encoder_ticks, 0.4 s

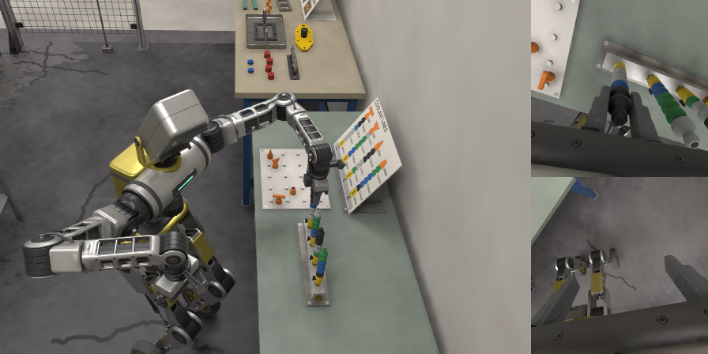R joints -10 121 30 115 -55 92 -143, 335 -315 1094, 0 0 -100, 0 -100 0, 110. L joints 102 63 -97 105 -84 93 83, 426 303 962, 0 1 -100, 66 -75 0, 25. Torso joints 374. Base. Camera 829 -810 2193, -34 63 -70, 86 50 3
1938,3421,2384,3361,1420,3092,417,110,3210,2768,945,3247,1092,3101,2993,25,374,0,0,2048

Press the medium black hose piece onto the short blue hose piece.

1938,3420,2384,3362,1420,3092,417,110,3210,2767,945,3245,1092,3101,2992,36,374,0,0,2048
